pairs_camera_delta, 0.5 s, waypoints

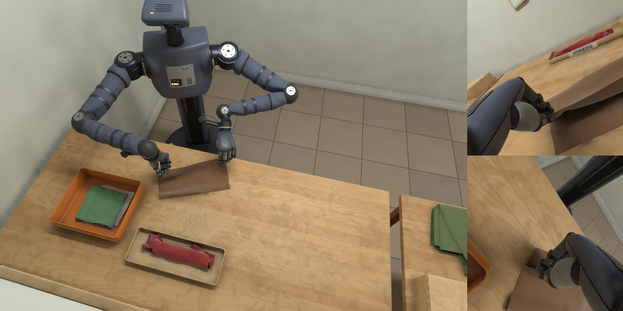R -334 76 1322, 6 82 57, -2 -57 82, 0, tips 13 40 125, 21 48 125, 3 49 126, -13 47 121, -28 49 109. L -57 23 1349, -9 81 57, -17 -58 80, 0, tips 14 -40 125, 22 -50 126, 4 -48 126, -13 -47 122, -27 -49 109. Base. Camera 1219, -1 -53 -85

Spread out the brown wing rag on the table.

R: position x=+0 y=+0 z=+7 rotation rx=-0.8 ry=-1.4 rz=-1.2 grip=+1 thumb thumb_x=+4 thumb_y=+18 thumb_z=-6 index index_x=-1 index_y=-9 index_z=-3 middle middle_x=+2 middle_y=-6 middle_z=-3 ring ring_x=+0 ring_y=+1 ring_z=+1 little little_x=+0 little_y=+0 little_z=+0 | L: position x=-1 y=+0 z=+8 rotation rx=-0.5 ry=+0.4 rz=-0.3 grip=+1 thumb thumb_x=+3 thumb_y=-20 thumb_z=-7 index index_x=-2 index_y=+12 index_z=-5 middle middle_x=+1 middle_y=+5 middle_z=-2 ring ring_x=+0 ring_y=+0 ring_z=+0 little little_x=+0 little_y=+0 little_z=+0 | base forward=+0 left=+0 turn_left=+0.0
